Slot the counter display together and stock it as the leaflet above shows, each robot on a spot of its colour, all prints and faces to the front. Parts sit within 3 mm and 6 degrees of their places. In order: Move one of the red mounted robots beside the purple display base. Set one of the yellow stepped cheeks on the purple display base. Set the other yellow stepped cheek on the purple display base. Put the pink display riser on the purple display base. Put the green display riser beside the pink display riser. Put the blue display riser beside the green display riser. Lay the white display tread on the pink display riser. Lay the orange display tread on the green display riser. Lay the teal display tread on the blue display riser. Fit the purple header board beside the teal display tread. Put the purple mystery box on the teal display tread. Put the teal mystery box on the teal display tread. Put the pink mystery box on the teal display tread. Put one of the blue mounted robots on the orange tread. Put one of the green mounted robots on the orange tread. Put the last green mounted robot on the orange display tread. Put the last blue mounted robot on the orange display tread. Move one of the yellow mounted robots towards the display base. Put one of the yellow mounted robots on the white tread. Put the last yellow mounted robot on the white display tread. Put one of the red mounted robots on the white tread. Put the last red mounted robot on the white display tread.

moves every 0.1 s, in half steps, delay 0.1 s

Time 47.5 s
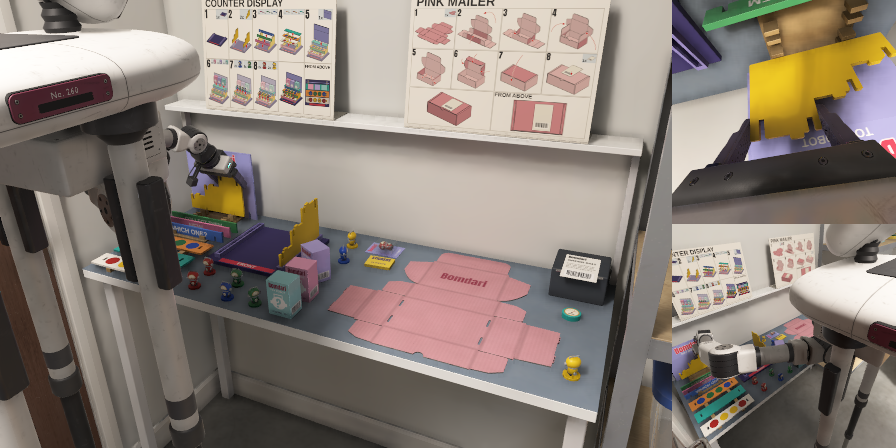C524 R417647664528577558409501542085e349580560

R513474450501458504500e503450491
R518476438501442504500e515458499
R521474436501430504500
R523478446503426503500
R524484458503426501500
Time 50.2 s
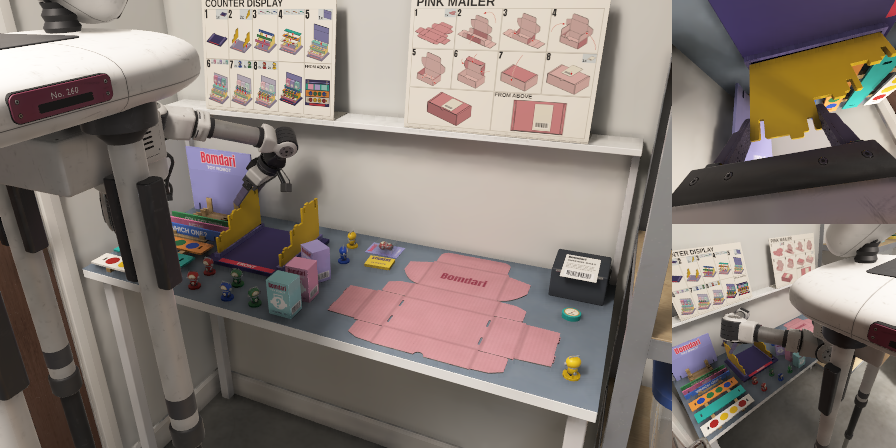C524 R431652636445578531454503411085e387579577

R501510502496500501500
R501510502
R501510502
R500508500
hold
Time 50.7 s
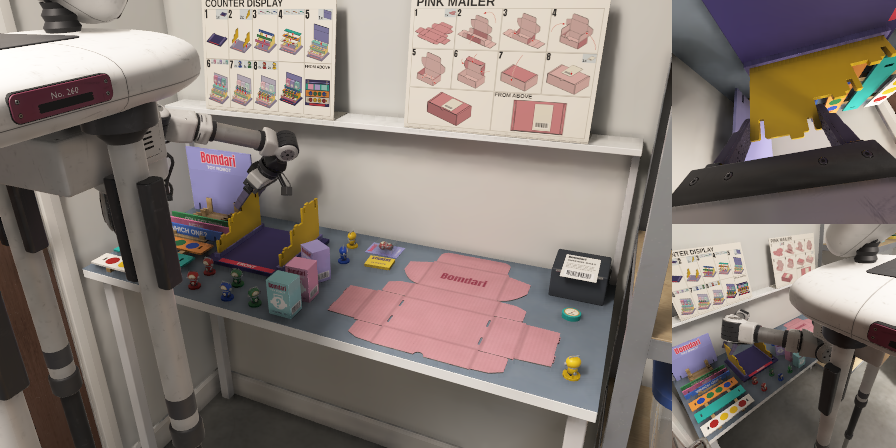C524 R431654636445578529454501411085e388580578

hold
R500504500498500501515
hold
hold
R500504500500500500500
hold
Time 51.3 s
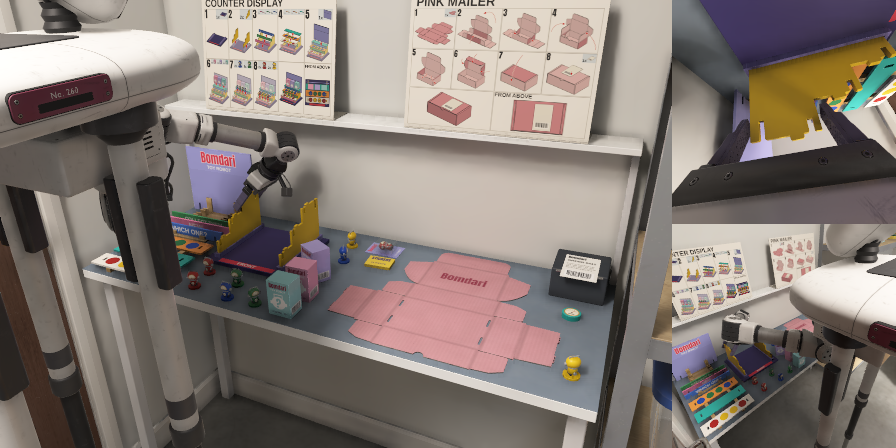C524 R431655636445578529454501411100e388581578

hold
R505490496
R517478493
R523468488
R523464486500502500500
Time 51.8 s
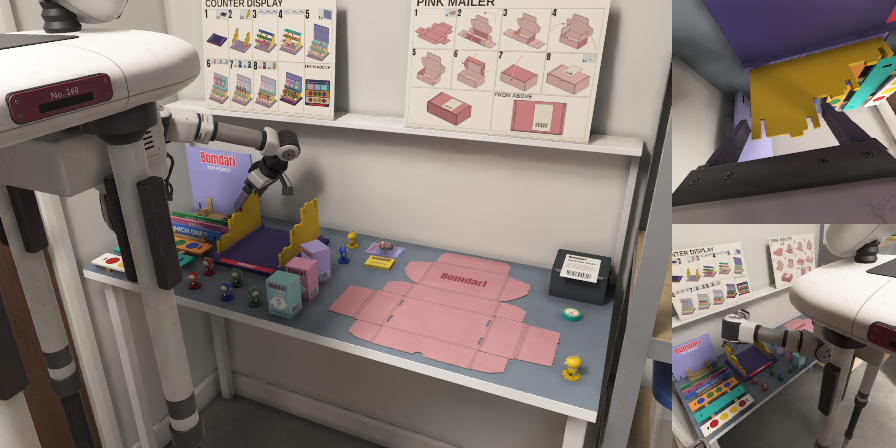C524 R434651635445578529454501411100e389579578

R508460491496514501500
R484456497492532502500
R459454505489550504460
R444454510485566505460
R440466515483574506460
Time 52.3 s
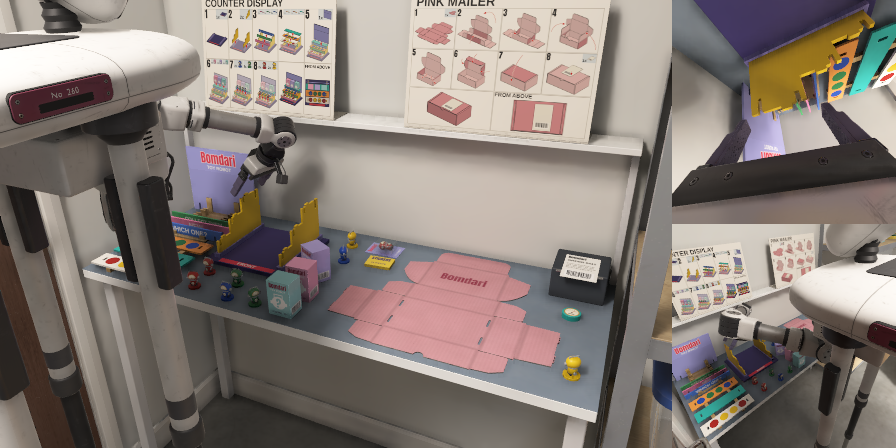C524 R430641634453579539431495427100e376568572

R441486519483576506500
R448504521483578506500
R456520521483578506460
R463530521483578506460
R466534519483578507460
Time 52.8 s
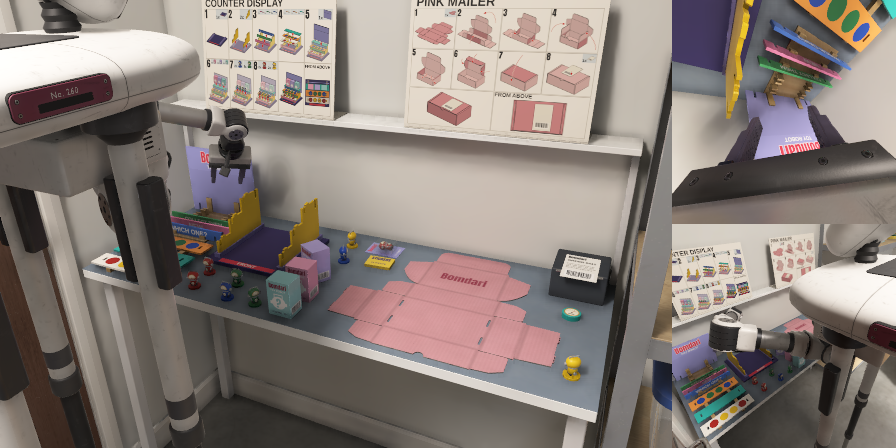C524 R416640639482584551402484491060e353566559

R468536517483578507465
R467538515483578507500
R468538512483578507500
R468536512484578509500e474552492
R470536510484578509500e483558499
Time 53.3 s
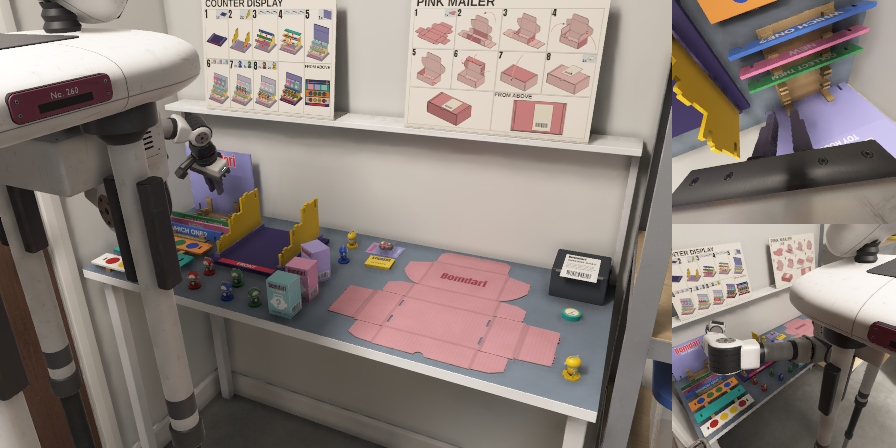C524 R408649644510591541421482559018e343576554

R469536508484578509500e494556506
R468534506484578509500e504554513
R470532505485578511500
R468532504487580511500
R466530505487580511500
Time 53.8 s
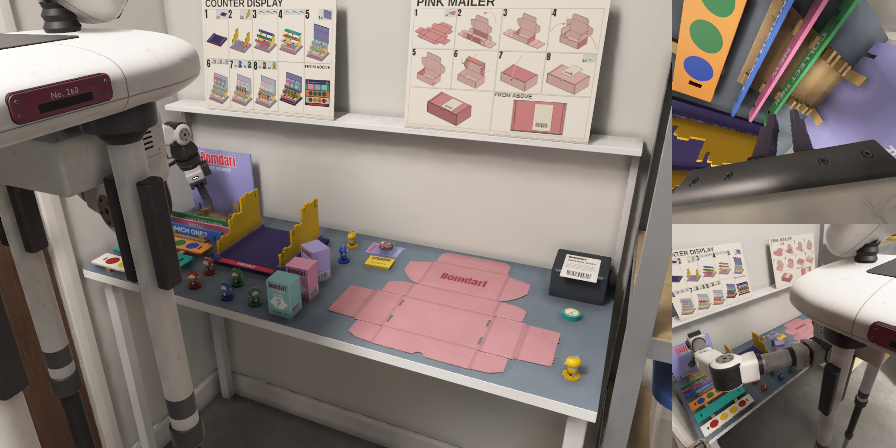C524 R399659646523596513488489599018e345589558

R465528503487574511500
R470524504488568508500
R475522502490556508500
R482518502494540506500
R488510502497524505500
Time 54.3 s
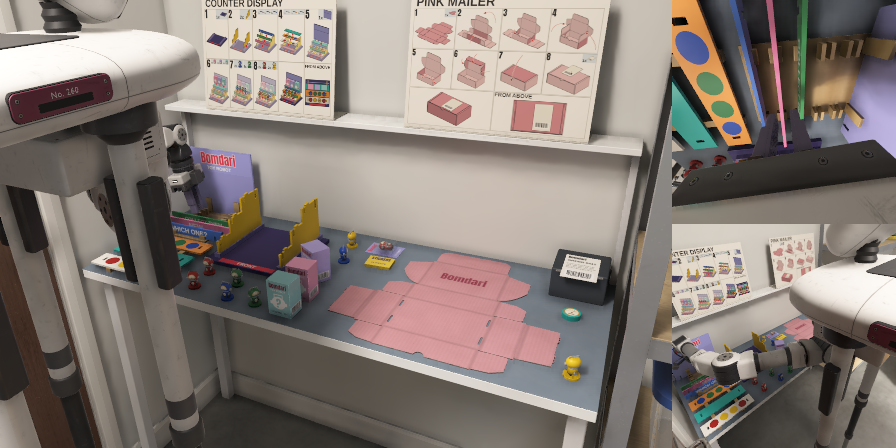C524 R392665647519598494540498592018e355595565

R494504500
hold
R500500500500500500500
hold
hold
R502518499
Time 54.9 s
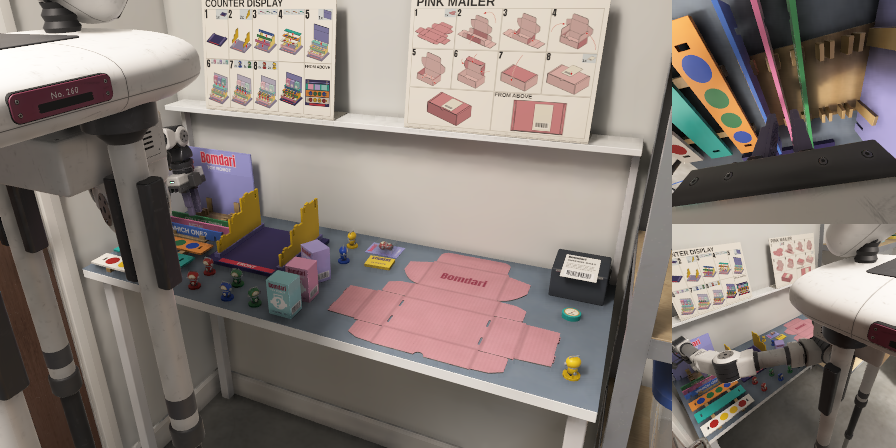C524 R391666647517598492546499589018e356595566

R503534497
R505546496
R507546496
R507540496
R506528498
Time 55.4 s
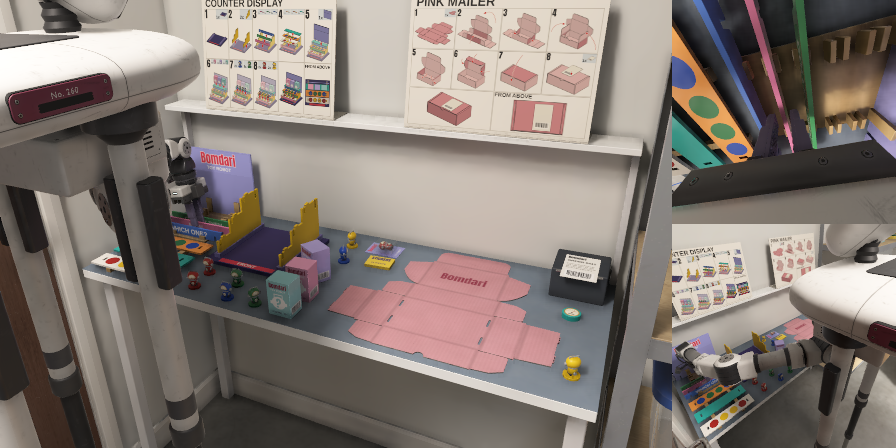C524 R392676646517598492546500589018e356601566

R502514499
hold
hold
R500500500500500500482
hold
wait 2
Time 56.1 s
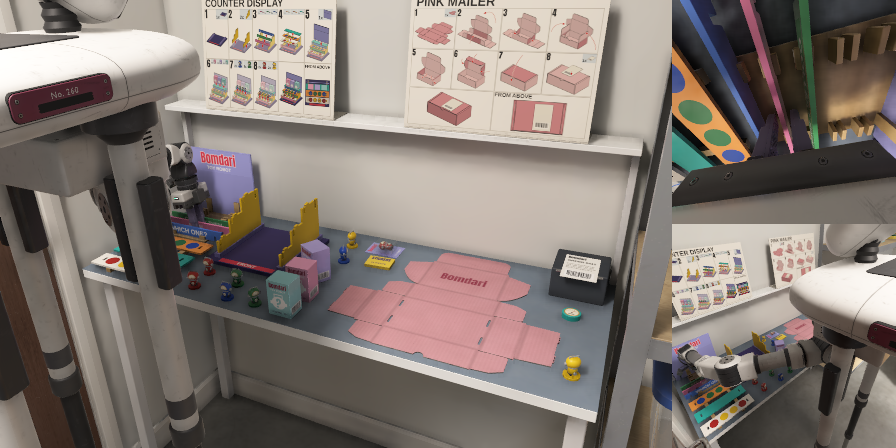C524 R392678646517598492546499589014e357602566

hold
hold
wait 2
R499482498
R499462498
R501436491
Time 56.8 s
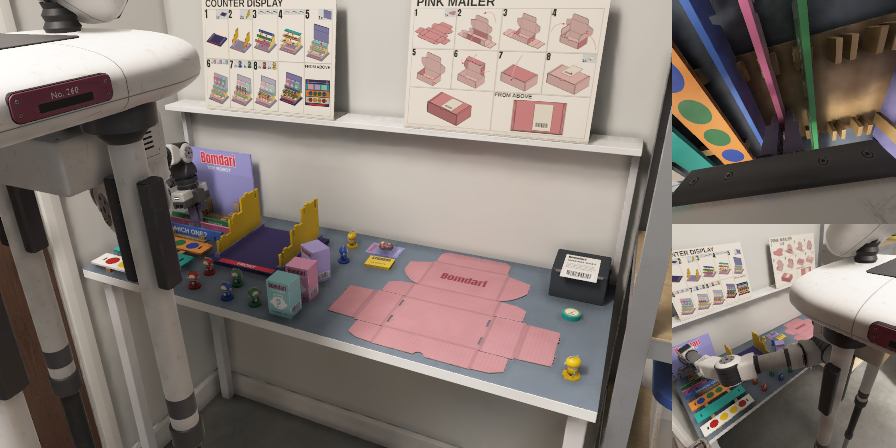C524 R392674646517598492546499589005e356600566

R507420483
R517412467499498498500
R526412451
R537424438
R547442426
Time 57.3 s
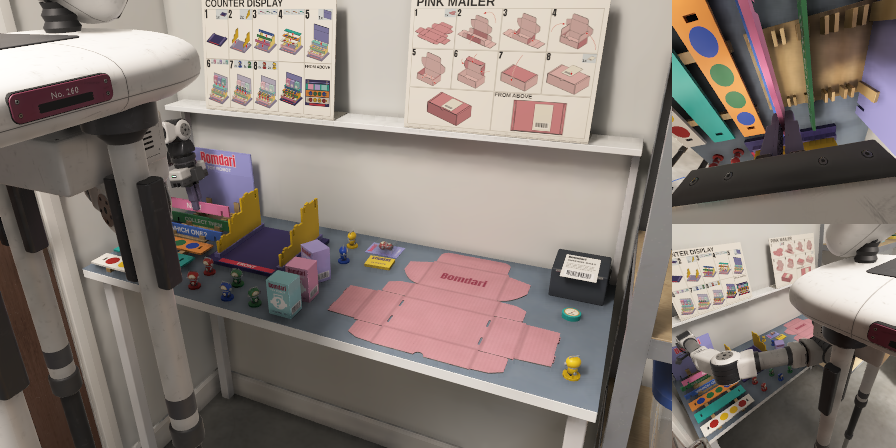C524 R397653636517598492546499589005e347587560

R560468419
R566490420
R571508420
R573518421
R574526423
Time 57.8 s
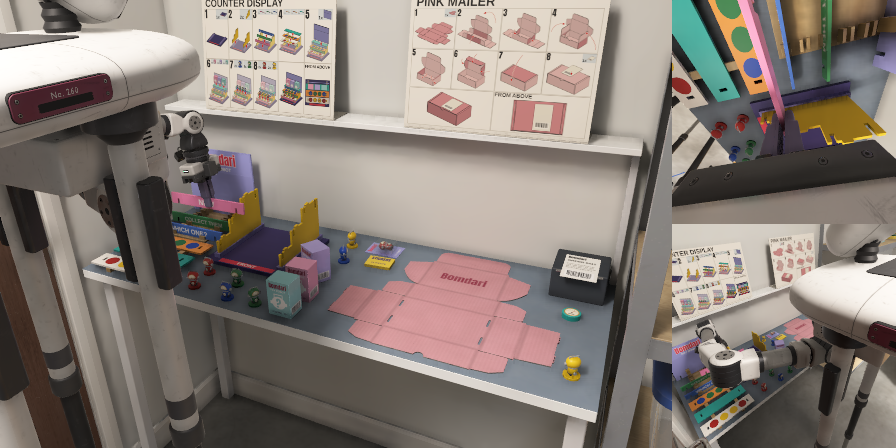C524 R414651614517598491546500589005e342582555

R575530425500500500500
R575530427
R574530430500502500500
R567528434
R557526444
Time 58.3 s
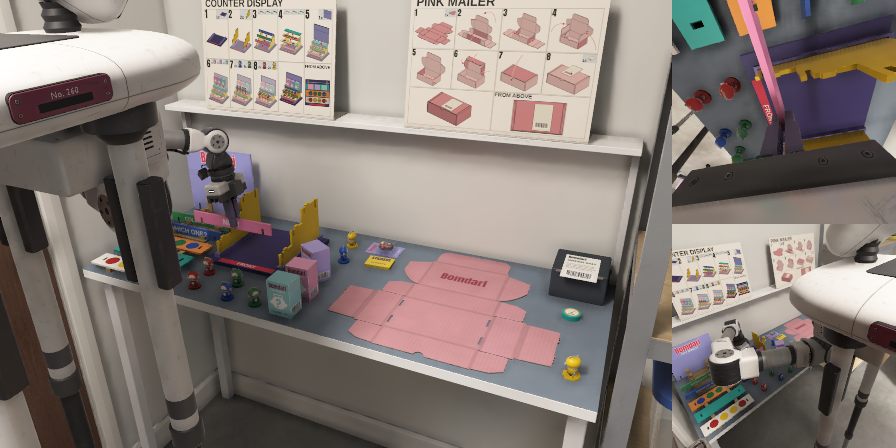C524 R432658597516598491546500589005e346583558

R543520457
R529516472
R514510485
hold
hold
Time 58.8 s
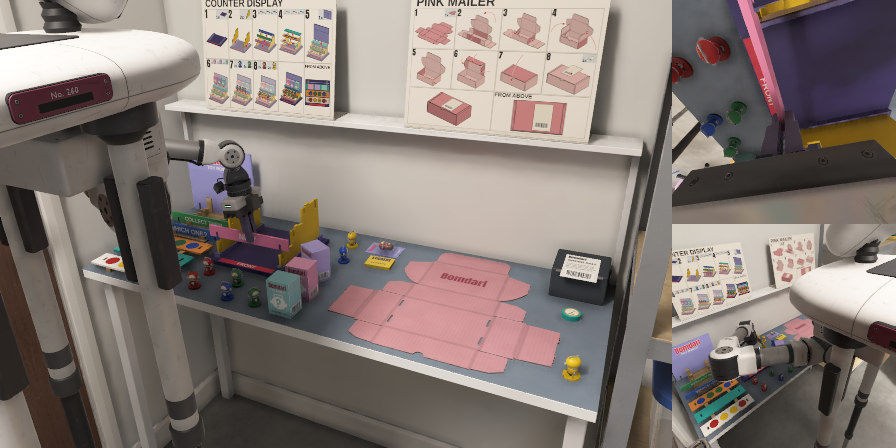C524 R440663588516598491546501589005e349584561

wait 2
R500502500
R502506499
R502510499
R500512500
R500512500
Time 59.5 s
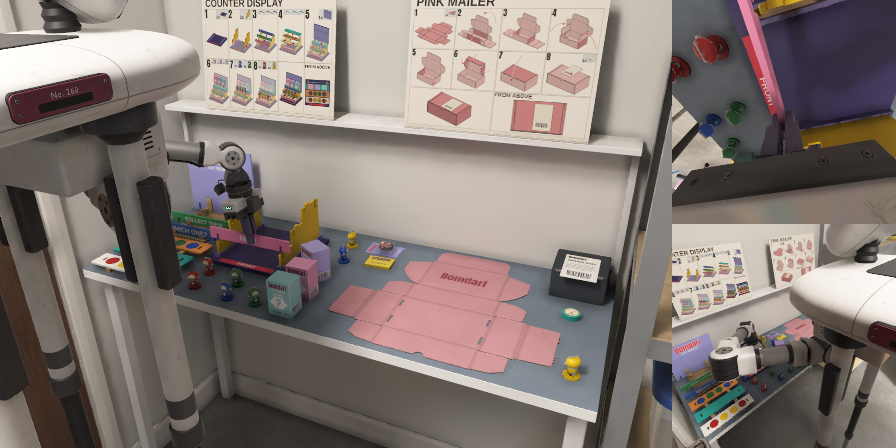C524 R440665588516598491546501589005e349585561

R500510500
R500510500
R500510500
R500510500
R500510500
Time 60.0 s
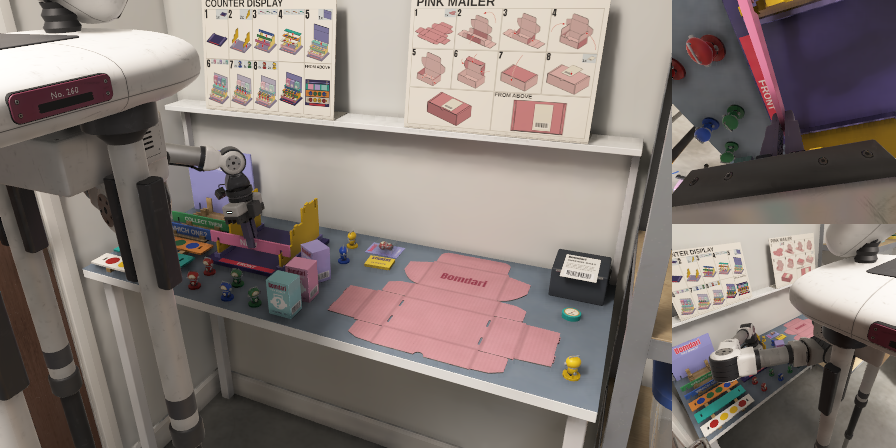C524 R440667588516598491546501589005e349587561

R500512500
R500512500
R500510500
R500510500
R500512500
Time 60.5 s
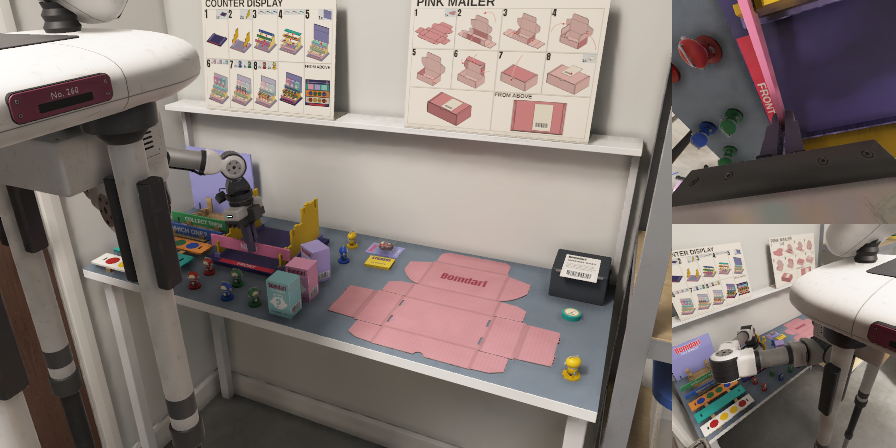C524 R440670588516598491546501589005e350588562

R500512500
R500510500
R500510500
R500508500
hold
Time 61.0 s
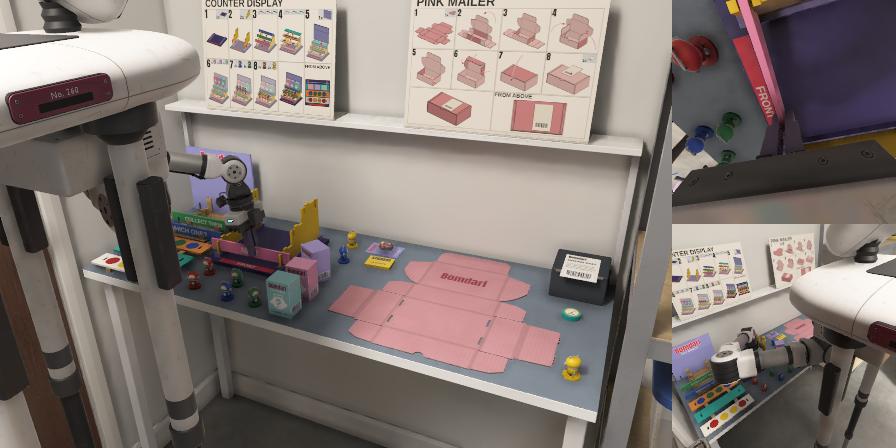C524 R440673588516598491546501589005e350590562

hold
hold
R496502493
R494502487
R490502482
R489502478
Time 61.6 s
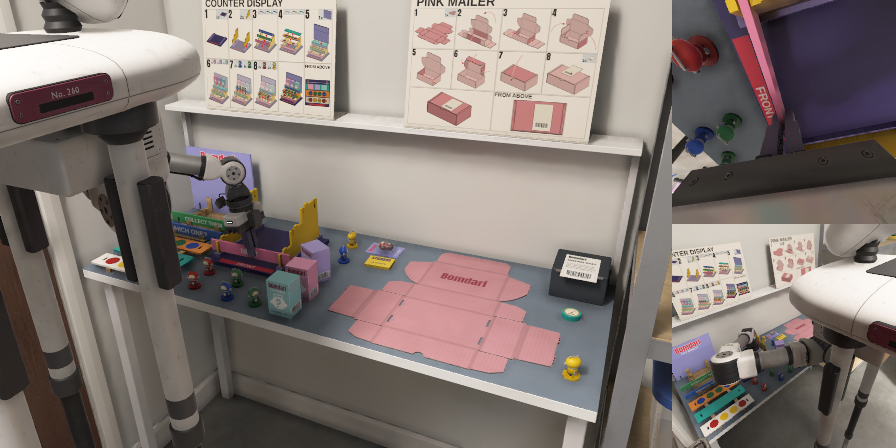C524 R439673587516598492546500589005e349589561

R489502478
R490502482
R495502491
hold
R499502498
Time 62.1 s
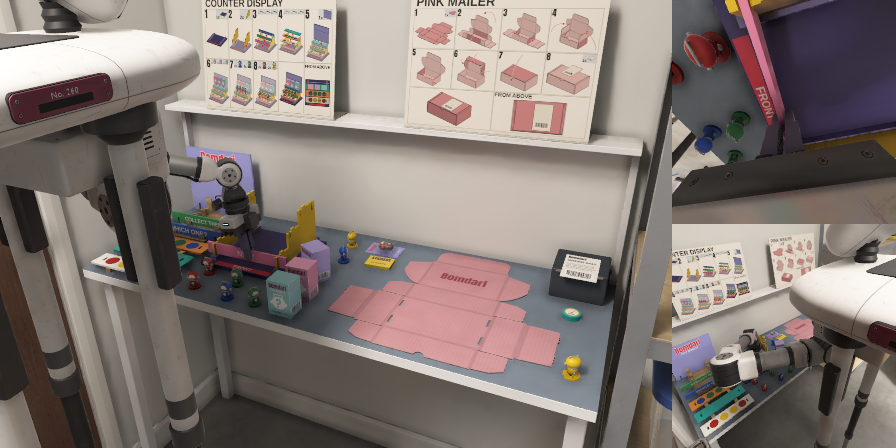C524 R438673584516598491546500589005e347589560

hold
hold
hold
hold
R500500500500500500500
hold
hold
hold
R500500500500500500513
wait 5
R498494501
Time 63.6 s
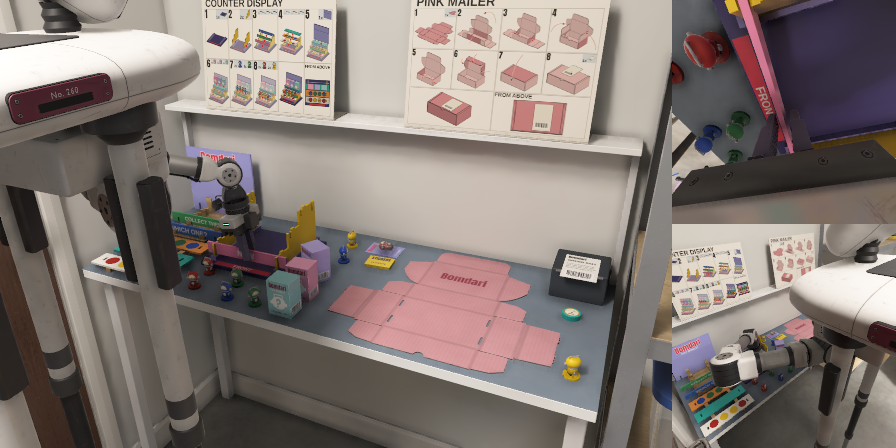C524 R438673584516598491546500589018e347589560

R496478501
R491464505
R485458511
R475458525
R460454547
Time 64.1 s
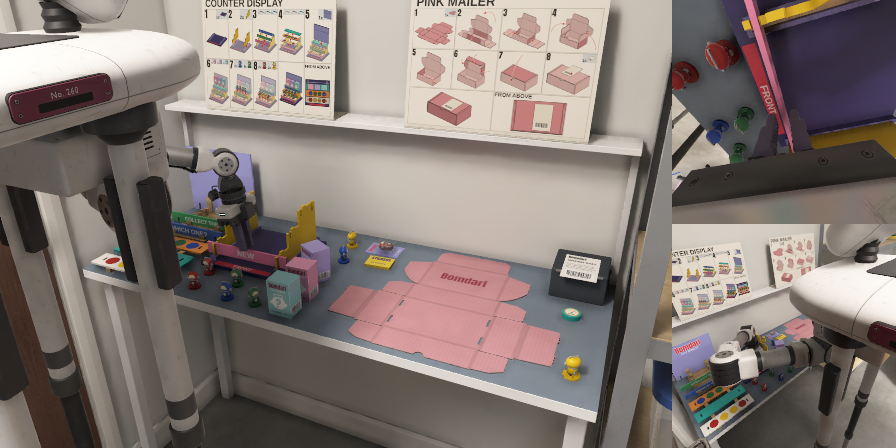C524 R434663588516598491546500589018e345584557

R445452564
R440450574
R438458581
R441472589
R444490594
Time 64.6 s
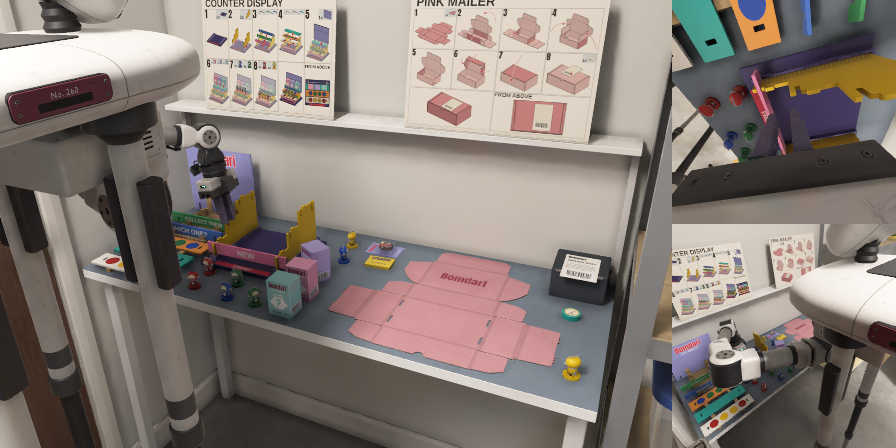C524 R420653607517598491546500589018e342581554

R447510595
R449524596
R449530596
R449532596
R449534594
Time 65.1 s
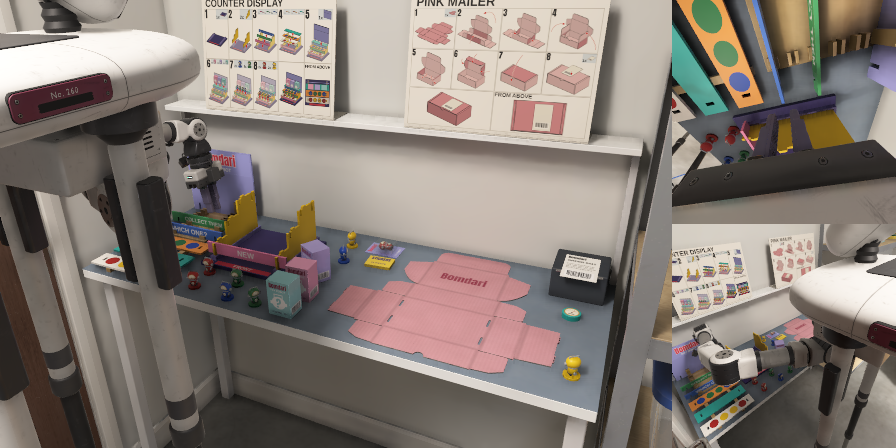C524 R406657633517598491547500588018e349588561

R450532592
R454530584
R462526571
R474522550
R483516531
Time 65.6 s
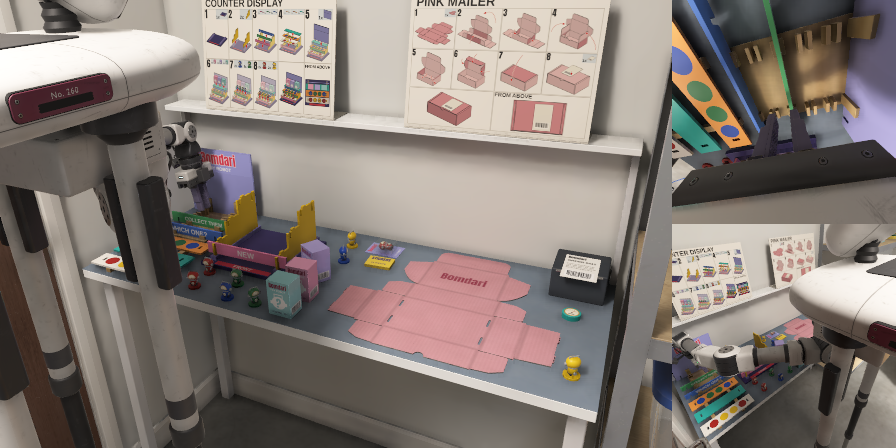C524 R396664653518598492546499589018e364596571

hold
R499502504
hold
hold
hold
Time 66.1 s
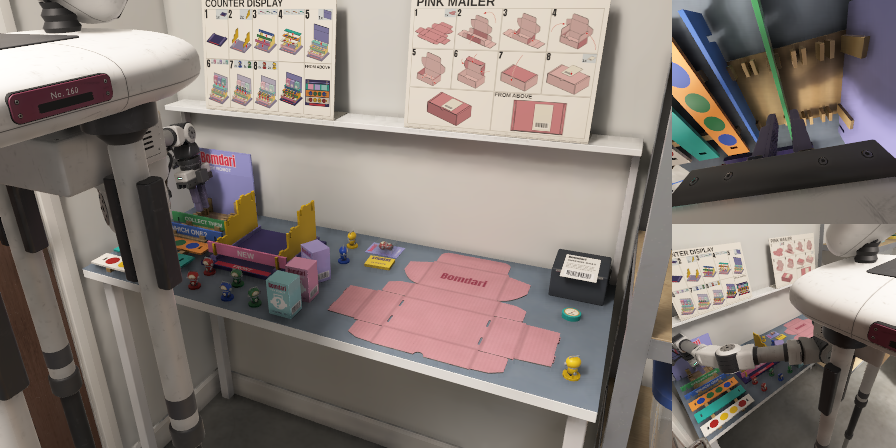C524 R395665655517598492546499589018e366597572

R502516499
R504534501
R508546499
R508548498
R505540496
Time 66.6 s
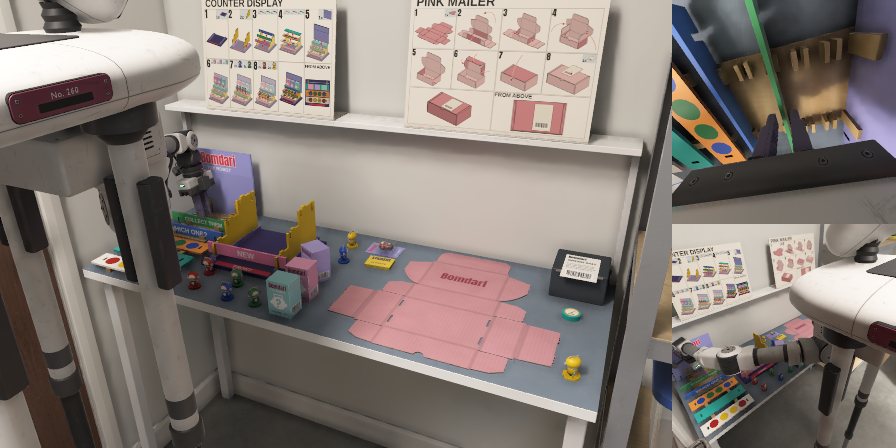C524 R396675655517598492546499589018e367601572

R505528496
R504514499
hold
hold
R500500500500500500482
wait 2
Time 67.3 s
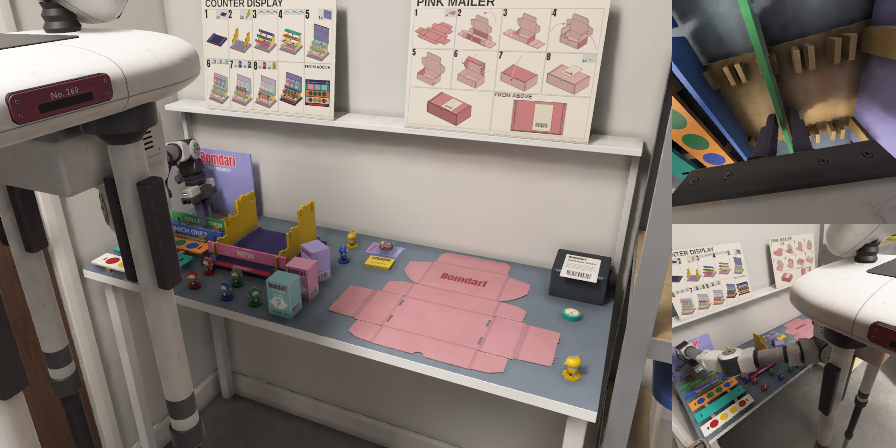C524 R397678654517598492546499589018e368603572

hold
hold
hold
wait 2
R500482500
R499460498
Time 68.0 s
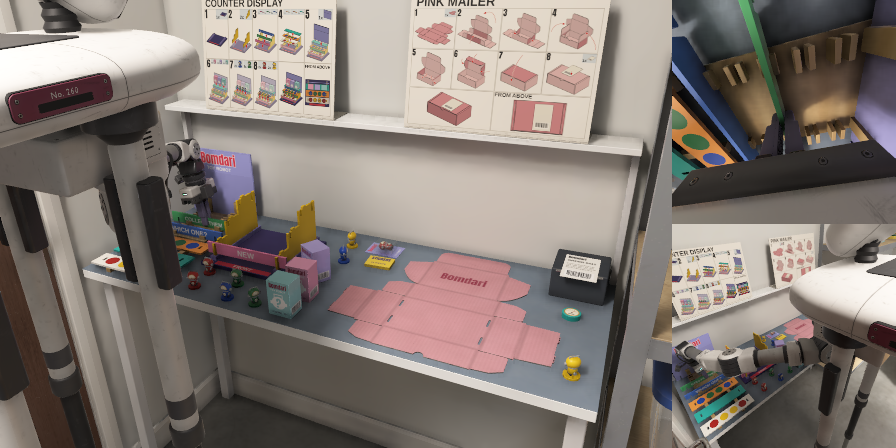C524 R397678654517598492546499589005e367603572

R498436486
R496424470
R496418449500498500500
R499422431
R509432417
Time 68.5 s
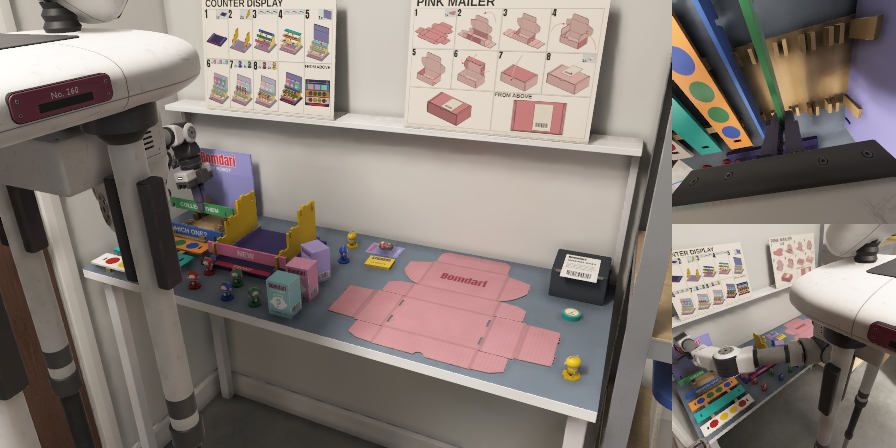C524 R396660646517598493546498589005e353590564

R522444413
R543460412496500499500
R563472416
R578486424497502499500
R587496432
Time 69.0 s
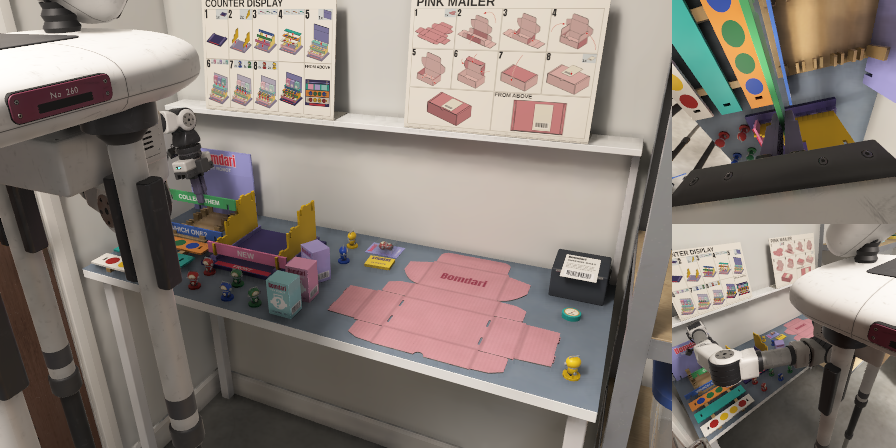C524 R406648624516598492546500589005e343581555

R591502437
R594504440
R595508442
R591510445
R585512449
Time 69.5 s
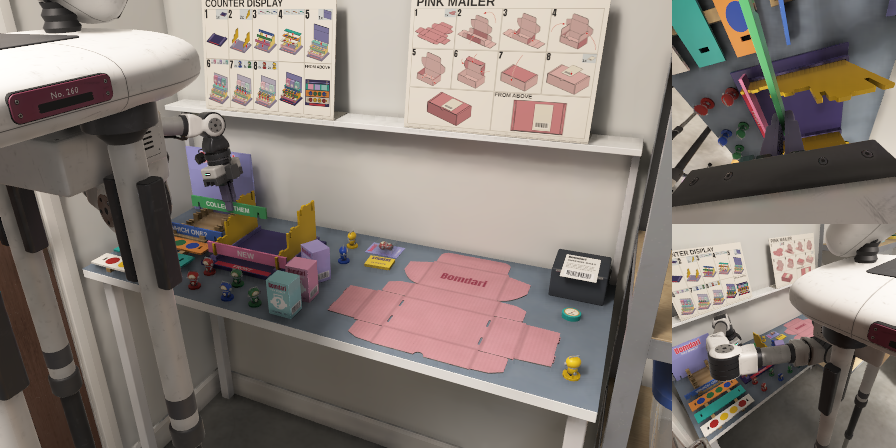C524 R432650605516598491546501589005e349580560

R574512457
R555512468502498499500
R535510478
R516506491500500500500
R506502498
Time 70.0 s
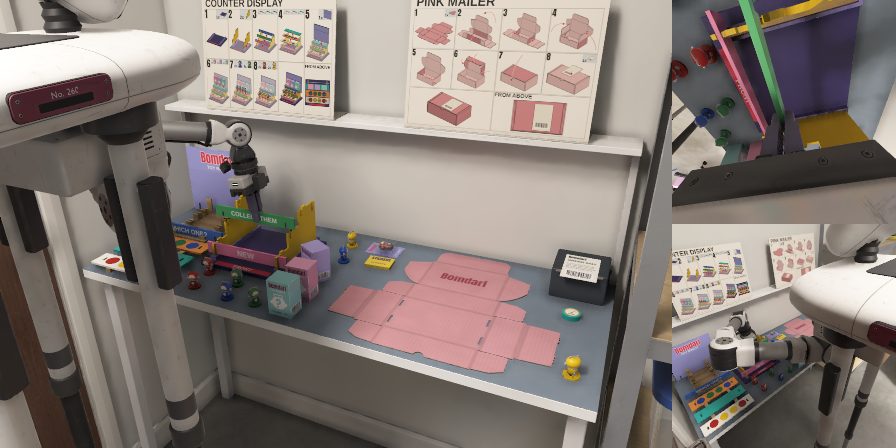C524 R445652598516598491546500589005e355580564

hold
R500500500
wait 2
R500502500
R500508500
R500510500
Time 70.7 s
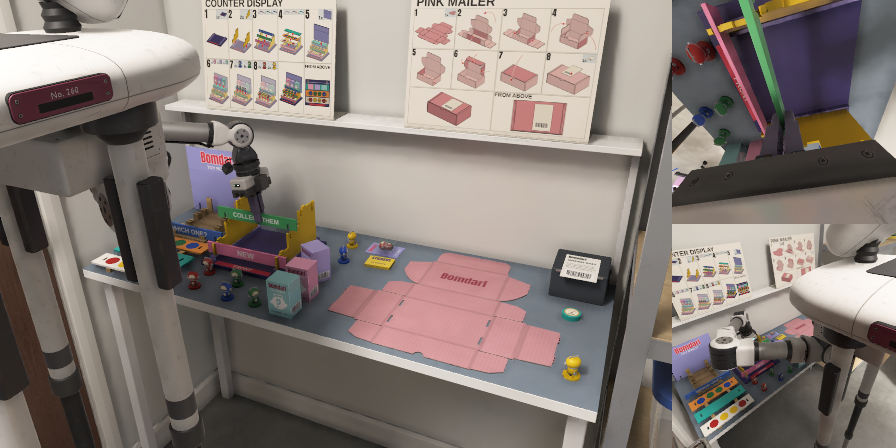C524 R445654598516598491546501589005e355580564

R500510500
R502510499
R501512497
R499512498
R500510500
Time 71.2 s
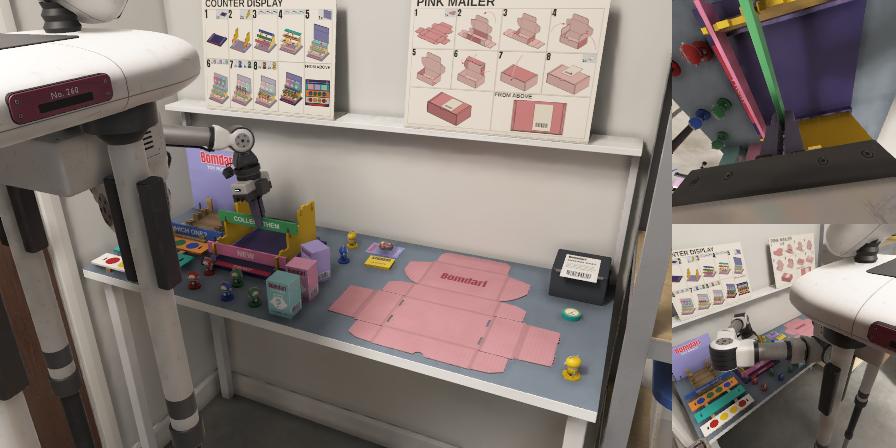C524 R445656597516598491546500589005e355582565

R500510500
R500512500
R500512500
R500510500
R500510500
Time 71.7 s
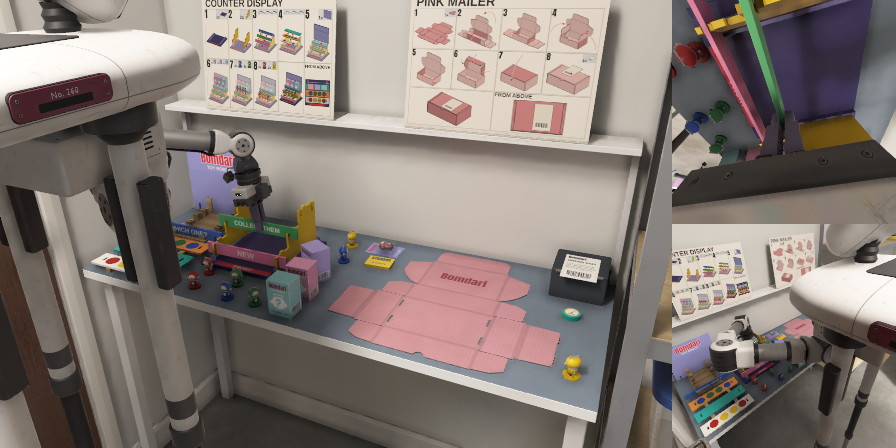C524 R445659597516598491546500589005e355583565

R500510500
R500510500
R500510500
R500512500
R500512500
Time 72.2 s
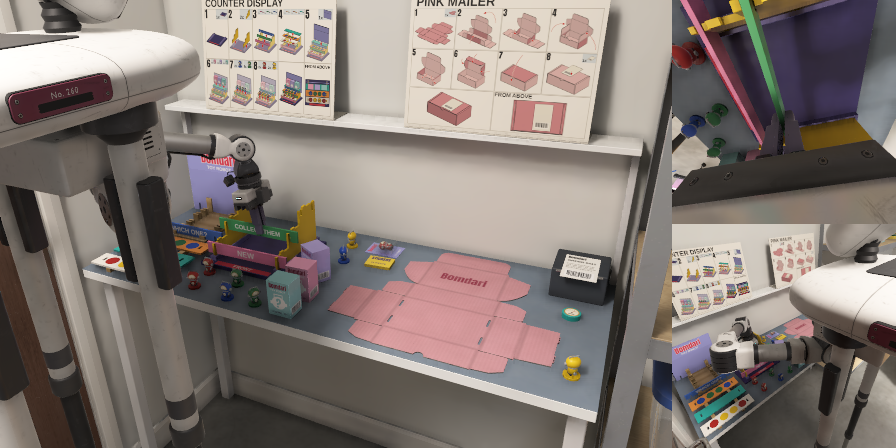C524 R445662597516598491546500589005e356585566

R500508500
hold
hold
R500502500500500500513
hold
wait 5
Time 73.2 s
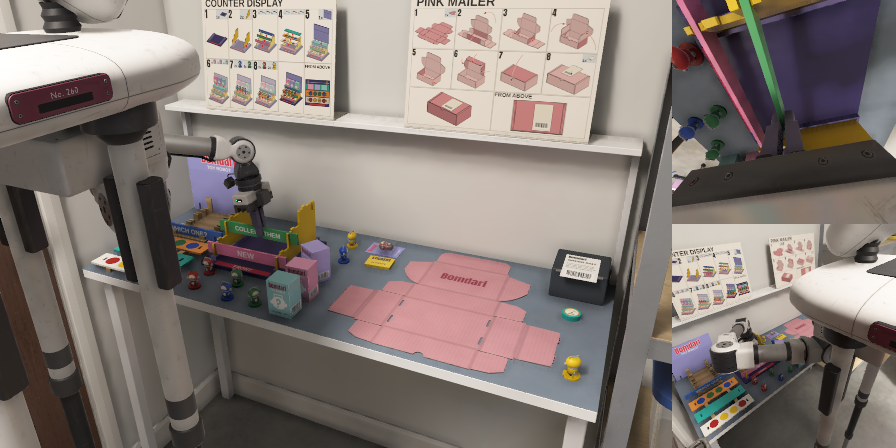C524 R445663598516598491546500589014e356585566

hold
R498490501
R495474504
R489462506
R482462510
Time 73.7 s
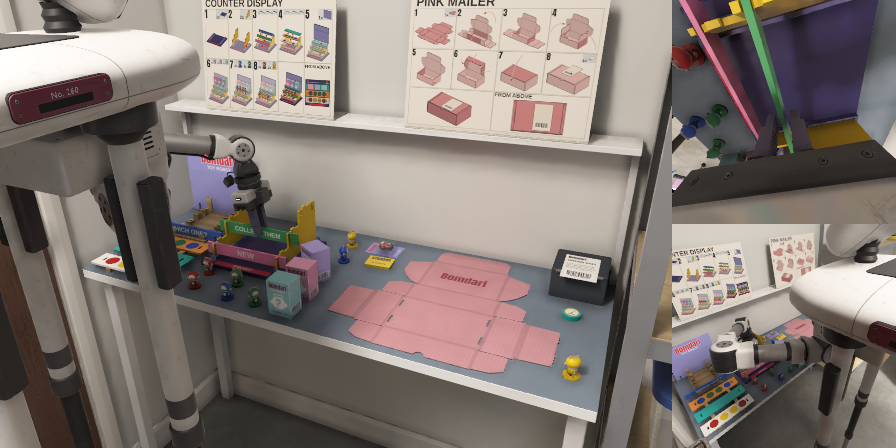C524 R444658598516598491546500589018e355583565

R464466520
R440472534
R421480547
R411486556
R409498563
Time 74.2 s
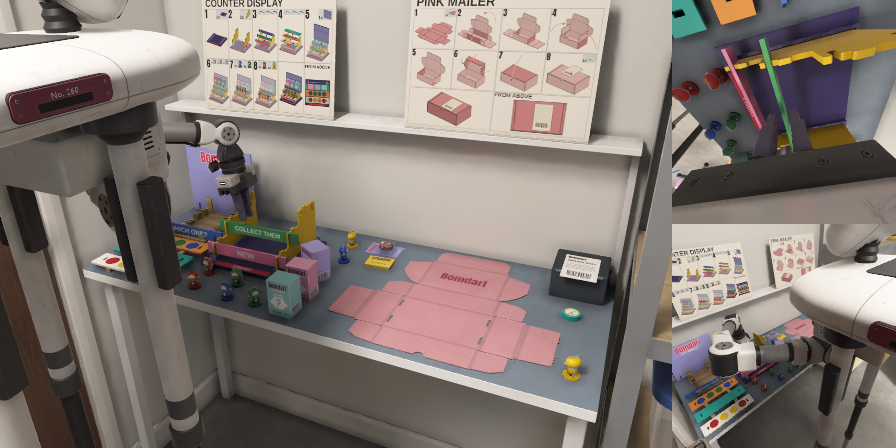C524 R428651608517598491546500589018e347581559

R410514565
R412526566500502500500
R414530566
R415532563
R414534564
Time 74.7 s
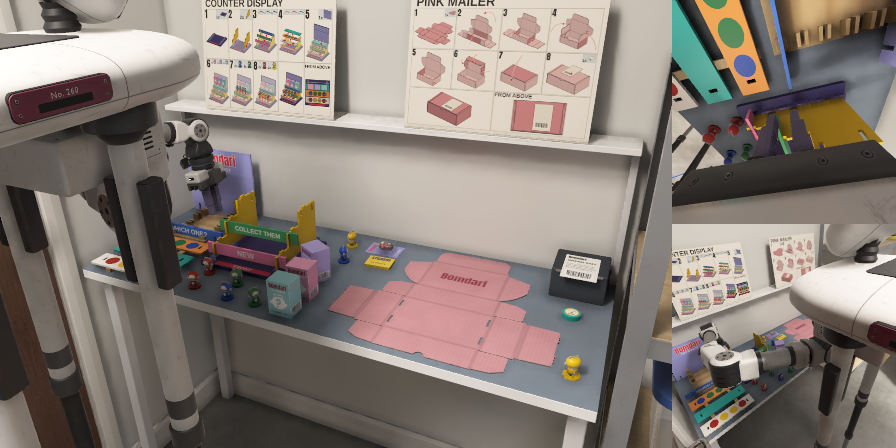C524 R405657626517598491547500588018e344587557

R416534559
R425530554
R440526543
R459522530
R476516516
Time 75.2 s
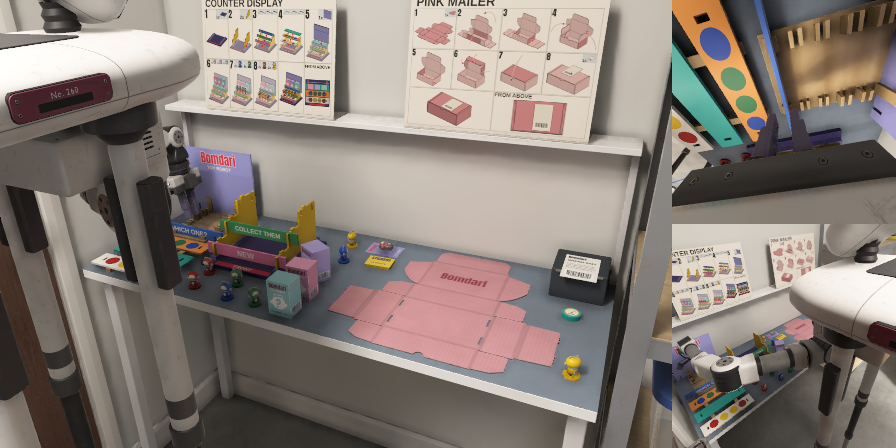C524 R388665639518598492547499588018e347593560

R490506508501498502500
hold
hold
hold
hold
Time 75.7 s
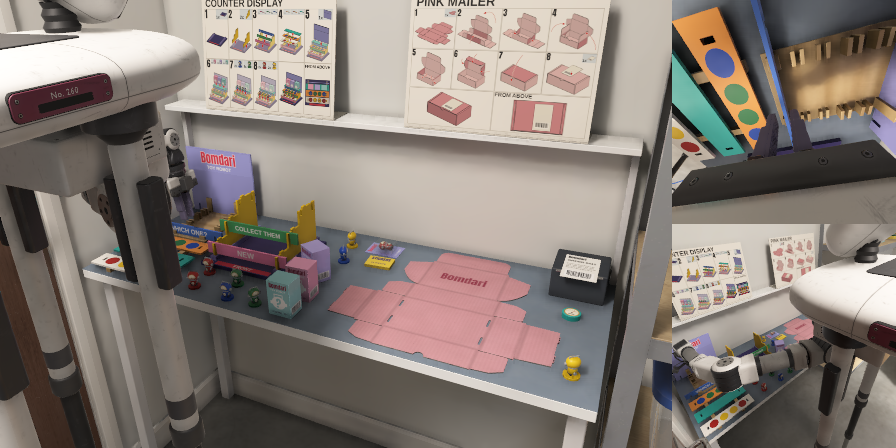C524 R386665640517598492546499589018e347594560

R504516499
R505534496
R507546496
R510546497
R508540498
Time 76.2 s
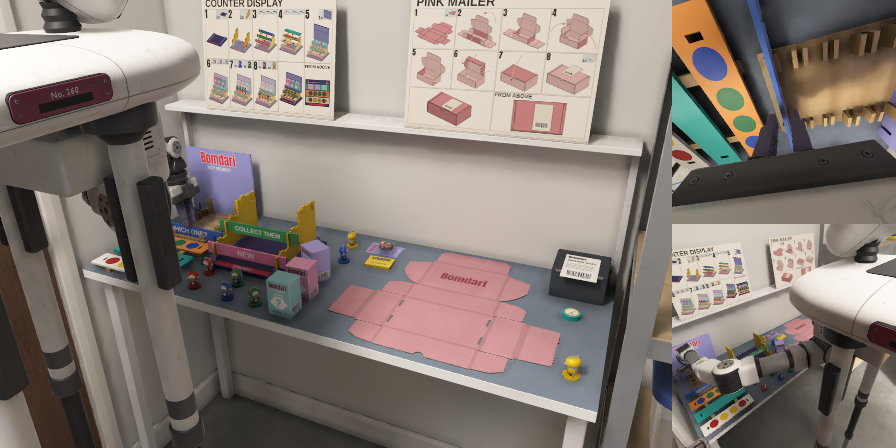C524 R388675639517598492546499589018e348598560

R506528498
R501514497
R500504500
hold
R500500500500500500482
hold
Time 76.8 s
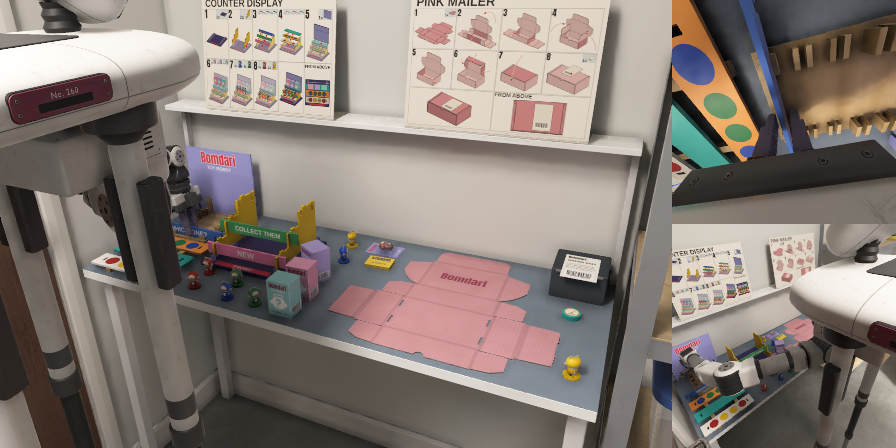C524 R388678639517598492546499589018e348600561

hold
hold
hold
hold
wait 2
R500482500
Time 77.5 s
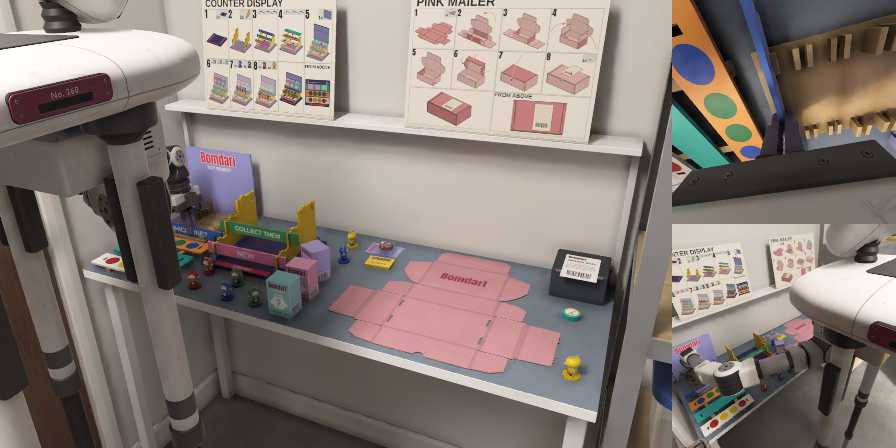C524 R388678639517598492546499589005e348600560

R502462499
R508440498
R517428493
R527414487
R537410479
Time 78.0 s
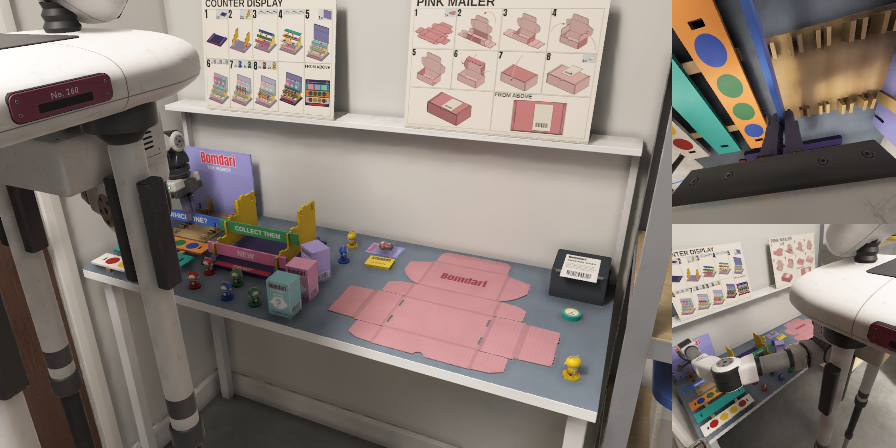C524 R391662637517598492546499589005e346591559

R551418469
R560430459
R574446455
R583460456
R591472458
